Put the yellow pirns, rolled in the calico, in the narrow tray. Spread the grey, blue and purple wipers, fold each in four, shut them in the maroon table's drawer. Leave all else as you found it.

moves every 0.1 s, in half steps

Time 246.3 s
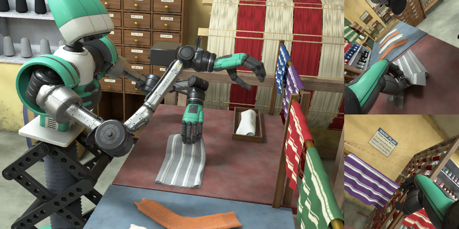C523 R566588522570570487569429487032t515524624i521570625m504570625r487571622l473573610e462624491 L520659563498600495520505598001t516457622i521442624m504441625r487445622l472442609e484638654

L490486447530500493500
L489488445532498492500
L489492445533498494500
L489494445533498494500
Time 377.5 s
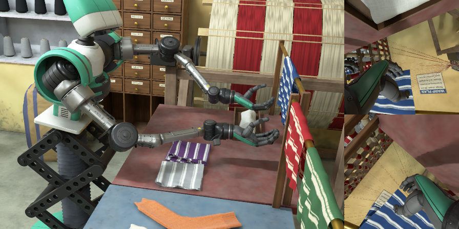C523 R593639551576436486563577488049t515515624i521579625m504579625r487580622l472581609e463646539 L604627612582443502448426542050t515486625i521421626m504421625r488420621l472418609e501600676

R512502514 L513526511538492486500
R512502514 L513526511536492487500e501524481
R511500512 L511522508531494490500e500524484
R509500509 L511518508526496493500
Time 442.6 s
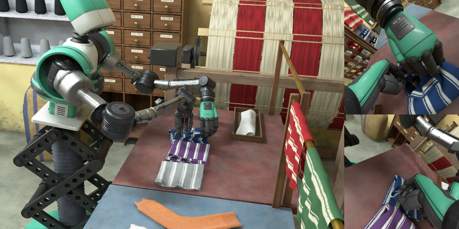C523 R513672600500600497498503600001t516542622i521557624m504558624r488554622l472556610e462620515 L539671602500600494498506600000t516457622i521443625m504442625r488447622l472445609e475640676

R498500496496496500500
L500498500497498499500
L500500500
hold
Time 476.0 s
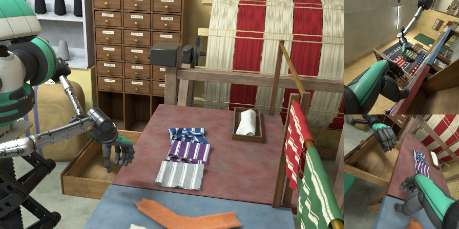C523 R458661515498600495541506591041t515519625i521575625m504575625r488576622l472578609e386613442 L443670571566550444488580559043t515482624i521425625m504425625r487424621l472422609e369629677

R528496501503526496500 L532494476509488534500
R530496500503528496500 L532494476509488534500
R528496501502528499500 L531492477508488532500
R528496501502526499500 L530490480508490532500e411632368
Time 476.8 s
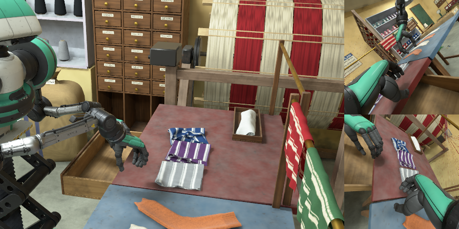C523 R470660515500600499572501570041t515519625i521575625m504575625r488576622l472578609e389614444 L456669563542582462447557563043t515482624i521425625m504425625r487424621l472422609e354665642

R530506505502528499500 L550496478513492534500
R531506506503526496500 L557494479515496533500
R533510507503526496500e516500514 L566496479519500531500
R534512509501528497500 L574496481520504525500
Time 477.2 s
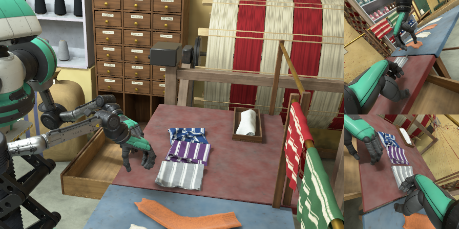C523 R476662517500600501584499555041t515519625i521575625m504575625r488576622l472578609e392614446 L468669559523593473435536567043t515482624i521425625m504425625r487424621l472422609e375669631

R535514511501528497500 L576496482520510521500
R533518512501526497500 L577498484520516516500
R533520512501526497500 L578498485520520512500e607462468
R534520513501526497500 L577496486518520508500
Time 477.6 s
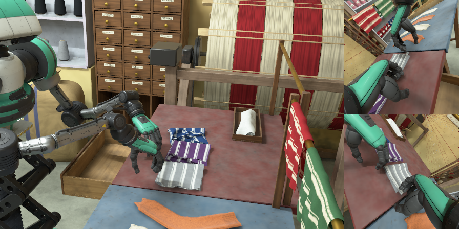C523 R484666519502600501592498538042t515519625i521575625m504575625r488576622l472578609e397616451 L483669556509598485440518578043t515482624i521425625m504425625r487424621l472422609e400663624

R536520512501526497500 L575498487518518508500
R532518513501524497500 L567498489517516507500
R526516511499520498500 L556498490513514507500
R520510508499516498500 L542498494509512504500
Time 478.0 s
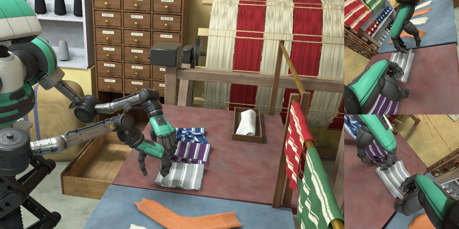C523 R490670521503600501597497523042t515519625i521575625m504575625r488576622l472578609e401618457 L496668554502600495449506586043t515482624i521425625m504425625r487424621l472422609e416653618

R512506505499510498500 L527498495505508502500
R506504503 L514498497504504500500
R503502501500502500500
hold
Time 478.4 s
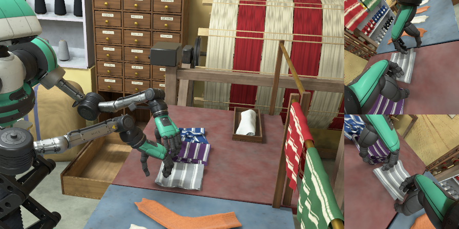C523 R491671522503600501598497519042t515519625i521575625m504575625r488576622l472578609e402619459 L498668553501600497452503587043t515482624i521425625m504425625r487424621l472422609e420649615

hold
R498498501
hold
R500502500 L498502501
R500506500501500497500 L499506503497500499500
R498512501502500495500 L499512503496500497500
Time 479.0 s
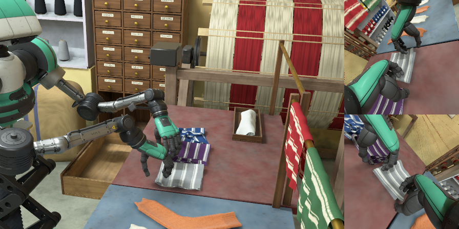C523 R491671522504600501598496519042t515519625i521575625m504575625r488576622l472578609e402619459 L498669553502600497451504587043t515482624i521425625m504425625r487424621l472422609e419650615

R498516501502500495500 L497518504494500497500
R498520501502500495500 L497522504
R499518503502500495500 L497520504495500498500
R498516501500500496500 L497516504496500497500
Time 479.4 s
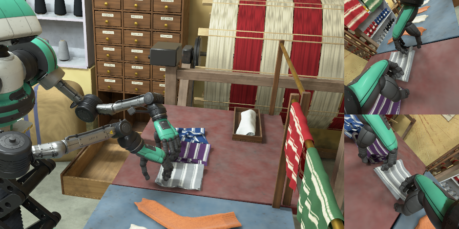C523 R491675522508600502598492519042t515519625i521575625m504575625r488576622l472578609e401622458 L498673554504600493451508587043t515482624i521425625m504425625r487424621l472422609e417652617

R498510501 L498510501496500497500
R500504500501500497500e501496497
hold
hold
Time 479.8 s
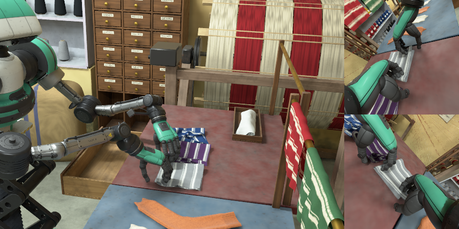C523 R491676522510600502598490519042t515519625i521575625m504575625r488576622l472578609e401622458 L498674554505600492452510587043t515482624i521425625m504425625r487424621l472422609e416654617

hold
hold
R498502501 L498504501
R498506501 L498508501
R500510500 L500508500
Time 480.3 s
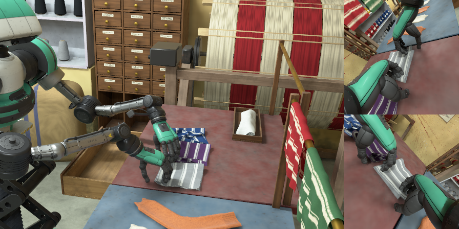C523 R491677522509600502598490519042t515519625i521575625m504575625r488576622l472578609e401622458 L498675554505600492452510587043t515482624i521425625m504425625r487424621l472422609e415654617

R500508500 L501506502
R500508500 L501506502m500500499
L501506502
L500506500
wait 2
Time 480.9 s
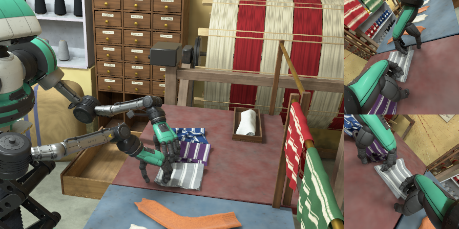C523 R491677522509600502598490519041t515519624i521575625m504575625r488576622l472578609e401622458 L498675554505600492452510587043t515482624i521425625m504424624r487424621l472422609e415654617

R503508501500506500500t500503500i500498500m500499500r500495500l500496500 L502506499m500499501r500503500l500503500
R504508503500512500500t501507499i500496499m500498499r500494500l500494500 L504506498t501495500i500502500m500500501r500504500l500505500
R505506504499514498500t501512498i500494499m500497499 L504504495t501490499i500505499m500501500
R506506503499516498500m500497499r500497500l500497500 Lm500502500r500502500
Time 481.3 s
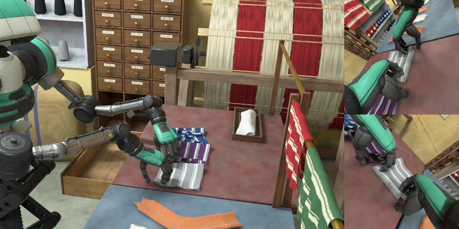C523 R491677523509600502599491513034t514523624i521572625m504574625r488571622l472573610e401623459 L498675554505600492451510587039t515479624i521427625m504424625r487428621l472426609e416654617

R506504503500516500500t502511498i500495500m500496500r500498500l500498500 L504504495t501488498i500506499m500504500r500503500l500502500
R506502503500514500500t501505499i500497500r500497500l500497500 L503502496t500494499r500503500l500503500
Rt501506499i500496500m500496500r500497500l500497500 L502502495t500493499i500505500m500504500r500503500l500503500
R504502500500504500500t500502500r500496500l500496500 Lt499505502i500498501m500500501
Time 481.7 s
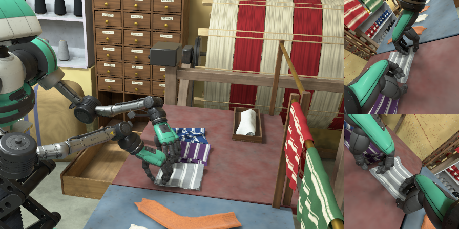C523 R493678523510600501599490505020t516533622i521567625m504570625r488567622l472570610e403624462 L499676553505600491452510587023t516468622i521433624m504429624r487431621l472429610e416653616

R504502500t499494503i500501501m500499501r500499500l500499500 L503502496t499504502i500501501m500503501r500502500l500502500
R504502500t499495503i500498501m500497501r500498500l500498500 L503502496t499502502i500502501m500503501r500504500l500504500
R504502500m500497501 L502502495m500504501
R504502500t500499500i500499500m500499500r500496500l500496500 L502504495t500496500i500504500m500504500r500504500l501504500
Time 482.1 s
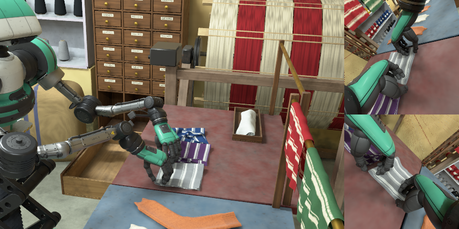C523 R493677524510600501599490504020t515531624i521565625m504566625r488565622l472567610e403624462 L499675552505600491451510587023t515471625i521434625m504432625r487435621l472433610e416653616

R504504500t500507498i500496499m500498499r500495500l500495500 L503504496i500504500m500504501
R506504499t501514496i500494498m500497499 L503504496t500497500i500505500m500504501r500504500l500504500
R506502499t501514496i500493498m500496499 L503502496m500504501
R504502500 L503504496t500496500i500504500m500505500r500504500l500504500
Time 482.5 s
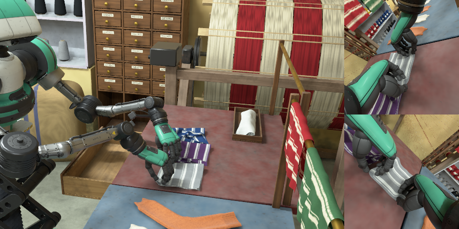C523 R494677524509600501599490504008t516539622i521560624m504564624r488560622l472562610e404624463 L500675551505599491452510587015t515468625i521439625m504437625r487439621l472437610e417653615

R504500500r500499500l500499500 L503504496t500498500i500501500m500501500r500505500l500504500
R504500500 Lt500492498i500504499m500502499r500505500l500505500
R504500500r500499500 L501504497t501487496i499508498m500503499r500504500l500504500
Rt500503500i500498500m500499500l501499500 Lt501487495
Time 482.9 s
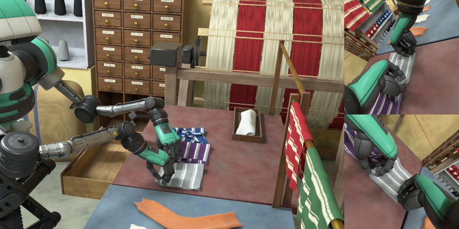C523 R495677524509600501599491504002t517543621i521558623m504562624r488559622l472561610e404624463 L500675550505600491452510587007t515462624i521442625m504440624r487444621l472442610e417652614

Rr500499500 L500504500t501490497
Rm500498500l500499500 Lt501494498r500501500l500501500
Rt500504499i500497499m500498500r500498500l500498500 Lt501497499i500505498
Rm500497500 Lt501498499i500504498r500501500l500501500
Ri500496499r500498500l500498500 Lt500500501i500503499r500501500
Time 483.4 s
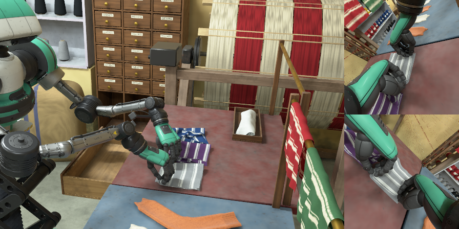C523 R495677524510600501599490504000t517545621i521556624m504560624r488557622l472559610e404624463 L500675550505600491452510587001t515459623i521443625m504442624r487446621l472444610e417652614

Rt500504499 Lt501495499i500505498m500501500
Rl500499500 Lt501492498i500507498m500502500
Ri499497499m500498499r500499500l500499500 Lt501492497m500502500r500501500l500501500
Rt500504498m500497499r500498500 Lt501492497i499507498m500502500
Rl500499500 Lt501493497i499506498m500502500r500501500l500502500
Ri500497499 Lr500501500
hold
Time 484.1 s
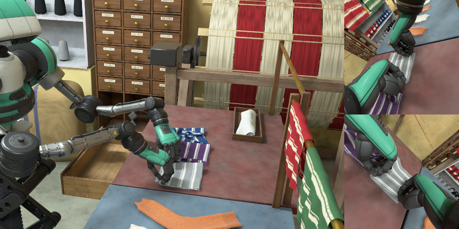C523 R495677524510600501599490504000t517546621i521555624m504559624r488555622l472557610e404624463 L500675550505600492452510587000t515454621i521446625m504444624r487448621l472446610e417652614

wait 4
R497498499t499502500 L499498503500496500500t502496499l500499500
R495494498t499496501i500501500m500501500r500503500l500503500 L496494505500492500500t501501500i500501499m500499500r500497500l500497500
R493490499t499486503i500508502m500505501r500508500l500506500 L495490507t501513503i500492501m500492501r500489500l499490500
R491488500499500498500t499487503i500506502m500504501r500507500 L495488507t501511503i500494501m500496501r500492500l500493500
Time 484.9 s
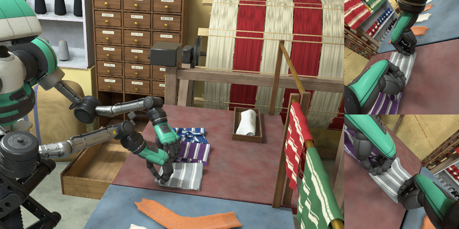C523 R494677523509600501599491504002t516542622i521557624m504560624r488558622l472560610e404623463 L500675551505600492448510585000t515457622i521445624m504442624r487445621l472443610e416653615

R488488499t499485502i500510501m500508501r500508500l500510500 L497490506t500515502i500490501m500492501r500491500l500492500
R490492498t499494501i500503500m500502500r500504500l500505500 L496492505499500498500t500506500i500497500m500499500r500497500l501496500
R491496500t500492500i500507500m500506500r500508500l500508500 L497496504t500508500i500493500m500494500r500493500l501492500
R493500499499500498500t500498500i500502500m500501500r500503500l500502500 L498500505497500499500t500502500i500499500m500499500r500498500l501497500
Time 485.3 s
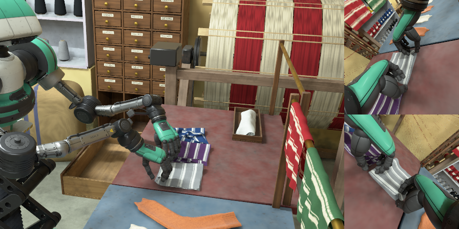C523 R492675523510599500599490504022t515529624i521565625m504566625r488566622l472568610e403623461 L499673552506599491448511585019t515470624i521437625m504437625r487436621l472434610e416654616

R495502498501500497500t500493500i500507500m500507500r500507500l500507500 Lt500507500i500493500m500493500r500493500l500493500
R496504500t500494500i500506500m500506500r500506500l500506500 L499502503t500508500i500492500m500492500r500492500l500492500
R497506499 L500506500
R498510501 L500510500
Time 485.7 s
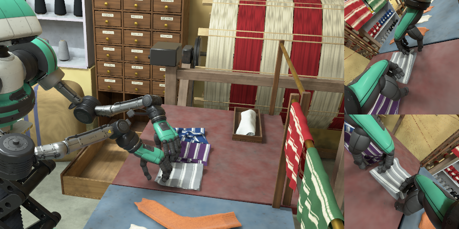C523 R492676523512599501599488504036t515522624i521573625m504573625r488573622l472575610e402624460 L499674553506599490448511585035t515478624i521428625m504428625r487427621l473425610e415654617

R500510500 L499510498
R500510500 L499510498
R500506500 L500508500
R498508501 L500506500
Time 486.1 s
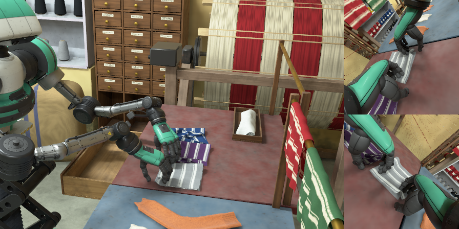C523 R492677523512599501599488504037t515521624i521573625m504573625r488574622l472576610e402624461 L499675552506599490449511585038t515479624i521427625m504427625r487426621l473424610e415654616

R500508500
Rt501498501
Lt500501501
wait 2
R502508499499500498500t501501500i500499500r500495500l500496500 L502508499497500499500t500498500i500501500r500505500l500504500
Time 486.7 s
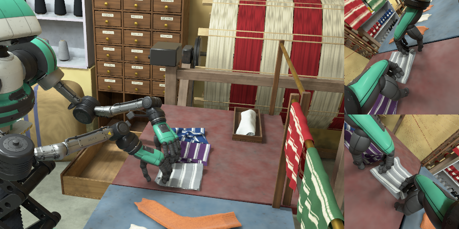C523 R492677523511599501599488504037t515521624i521573625m504573625r488574622l472576610e402624461 L499675552506599490449511585038t515479625i521427625m504427625r487426621l473424610e415654616

R504510500t501506499i500497500m500499500r500494500l500494500 L504508498t501493499i500504500m500502500r500506500l500506500
R504510500498500496500t501511498i500494499m500497499 L503508496497500499500t501488498i500506499m500503499
R506510499500500496500 L504508495496500497500t501489498r500503500l500503500
R506508499t501511498i500495499m500497500r500498500l500498500 L504506495t501489498i500506499m500504500r500503500l500503500
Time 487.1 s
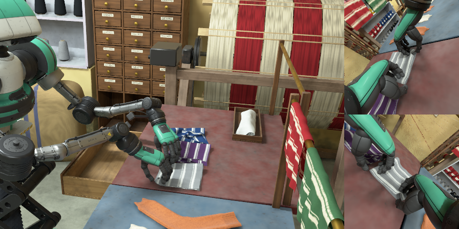C523 R492677523514599501599486504024t516530623i521568624m504571624r488568622l472570610e402625461 L499676552507599488449514585024t516470623i521432624m504429624r487432621l472430610e415655616

R506506499500502496500t500505499m500498500r500498500 L504504495496500497500t500496499i500503500m500503500
R504504500500500496500t500506499i500496500m500497500r500498500l500498500 L502504495496500497500t500494499i500504500m500504500r500503500l500503500
R504504500500500496500t500506499i500496500m500497500r500497500l501497500 L501502497495500498500t500494498i500504499m500504499r500503500l500503500
R504504498499500494500i500496499m500497500 L501502497495500498500t500494499i500504499
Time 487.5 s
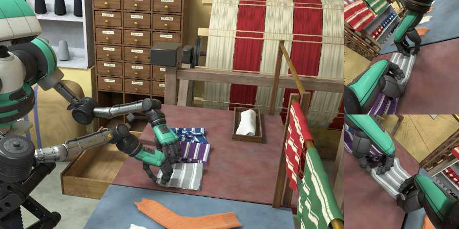C523 R494678523517599501599483504014t516537622i521564624m504567624r488565622l472567610e401626461 L500676551509599486449517584012t516463621i521437624m504434624r487436621l472434610e414655616

R504502500501500493500t500505499i500496499m500497500r500497500l500497500 L503502496494500497500t500495499i500504499m500503500r500503500l500503500
R502502499501500493500i500496499m500497500r500497500l500497500e498498496 L503500496495500496500
R502502499502500495500t500504499m500497500 L503500496495500496500t500497500i500502500m500503500r500502500l500503500
R502502499500500496500t500504499i500497500m500497500r500498500l500498500 Li500502500r500502500
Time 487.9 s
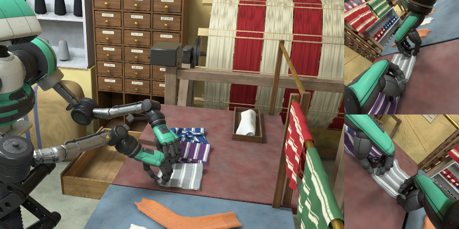C523 R494678523521598501598479504009t516539621i521561624m504565625r488562622l473564610e401626460 L500676550511598482449521584005t516459621i521440623m504437624r487439621l472437610e413656616

Rt500504499i500497500m500497500r500498500l500498500 Lt500498500i500502500m500503500r500502500l500502500
Rt500504499 Lt500497499i500503500m500503500r500503500l500502500
Rt500505499i500497499m500497499r500498500l500498500 Ll500502500
Ri500497499r500498500 Li500503499r500502500l500502500
Rt500504499i500496499m500497499l500498500 Lt500498500m500502500r500502500l500502500
Rt500504499 L500502500t500500501i500502500
Rr500499500 Lt500501501i500501500
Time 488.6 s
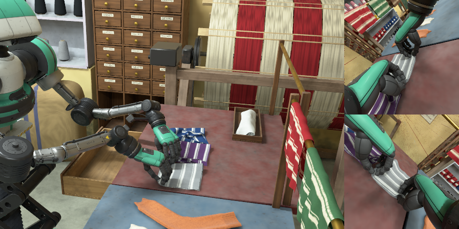C523 R494678523522598501598478504003t516541621i521559624m504561624r488559622l472560610e401626460 L500676550512598482449521584002t516458622i521442624m504440625r487443621l472441610e413656616

Rr500499500 L500504500t499502501r500501500l500501500
Rt500502499l500499500 Lt499503501i500500501r500501500l500502500
Rt500501500i500498500r500499500 Lt499504501i500499501
Rt500500501 Lt499505502r500501500
Rt500499501m500500501 Lt499505502m500500501
Rr500499500l500499500 Lt499505502i500498501
Rm500499501 L500504500498500501500r500501500
R502504499500500496500t500501500r500498500 L500504500495500498500t499506501r500499500l500499500
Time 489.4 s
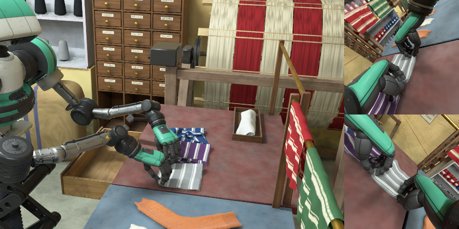C523 R494678523522598501597478504004t516541622i521559625m504560625r488557622l472559610e401626460 L500676550512597481449522583005t516460623i521441625m504440625r487445621l472443610e413656616

R503504501501500488500t500502499i499497499m500498499l500499500 L500504500490500494500t499505502i500501500m500502500r500496500l500496500
R502504499501500486500t500506498i499495499m501497499 L500504500489500492500t499505502i500501500
R503504501501500488500t500507498i499494499 L502504499490500494500t500502501i500502499m500501499r500501500l500502500
R503504501501500493500 Lt500497499i500504499m500502499r500505500l500505500
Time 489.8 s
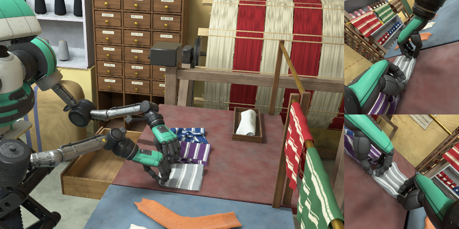C523 R495678523530595501595470504001t516542622i520558625m504559624r488555622l472558610e399628459 L500675550516595474450530581005t515462624i521443625m504442625r487443621l472441610e410658617

Rr500499500l500499500 L502508499497500499500t500498499r500506500l501506500
Rm500498499 Lt500499500i500502500m500501500
Rm500497499l500498500 Lt500500501
Rt500507498i500494498r500499500 Lt501496499i500502499m500501500
L502504499t501491497i500505498m500503499
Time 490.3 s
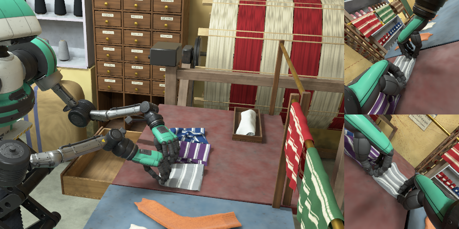C523 R495678524531595502595469504001t516542622i520558625m504558624r488555622l472556610e399628459 L500676550516595474451531581000t515458623i521445625m504442625r487448621l473446610e409659617

Li500506498
Rt500508497i500493498m500497499 Lm500503499
Lr500501500
Rm500496499 Ll500501500
Rr500499500 Lt501493497
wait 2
Lt501494498i499505498
Rl500499500
hold
Lm500502500
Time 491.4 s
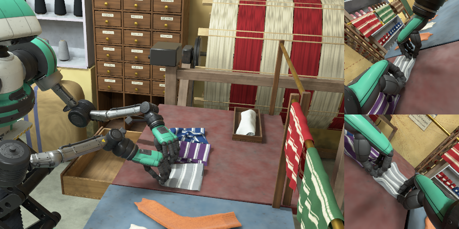C523 R495678523531595502595469504001t516542622i521558625m504558625r488553622l472555610e399628459 L501676549516595474451531581000t515455622i521446624m504445624r487448621l473447610e409659617

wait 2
L497502504504498503500t501497499i500503499m500500499r500498500l499498500
L495504507506496503500t501504501i500499500m500498500r500495500l500495500
L494502510510492506500t500514502i500490501m500491501r500489500l500491500
L494498510511488508500t500510503i500495501m500497502r500494500l500495499
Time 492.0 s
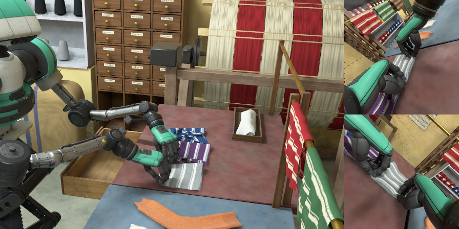C523 R495678523531595502595469504001t516542622i521558625m504558625r488553622l472555610e399628459 L500676551515596477448527581000t515457622i521444625m504442625r487444621l473442610e409659617

L495492507514492509500t500517503i500491501m499492501r500491500l501494499
L497488504514496509500i500498500m500498500r500497500l500496500
L502484499511500508500t500518501i500493500m500493499r500492500l500491500
L504484495508500507500t500503500i500499500m500500499r500499500l500497500
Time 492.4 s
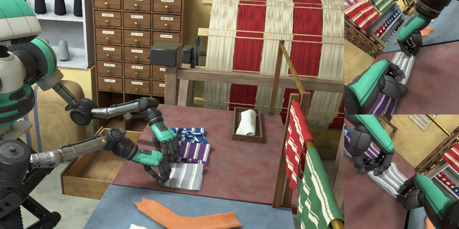C523 R495678524531595502595469504001t516542622i521558625m504558625r488553622l472555610e399628459 L499674552510599486443517581023t515474625i521437625m504436625r487436621l473435609e412657617

L506488494508500507500t500502500i500495500m500495500r500495500l500494500
L504494495508500507500t500504500i500491500m500491501r500491500l500490500
L504496498506500503500t500508500i500488500m500488501r500489500l500488500
Lm500492500r500491500l500491500
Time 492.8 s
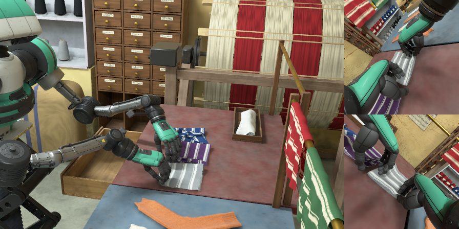C523 R495678524531595502595469504001t516542622i521558625m504558625r488553622l472555610e399628459 L499672551506599491443510581038t515480625i521427626m504427626r487426621l473424609e415654615

L502500499
hold
hold
hold
L500506500501500502500
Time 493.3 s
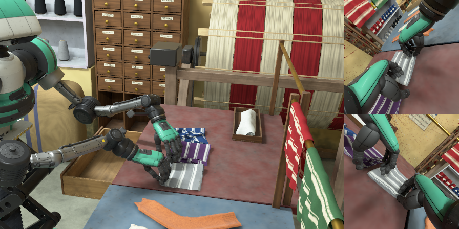C523 R495678524531595502595469504001t516542622i521558625m504558625r488553622l472555610e399628459 L500672551506599492443510581046t515483625i521423626m504423625r487422621l473420609e416654615

L500512500
L500516500503500501500
L500516500
L502514499
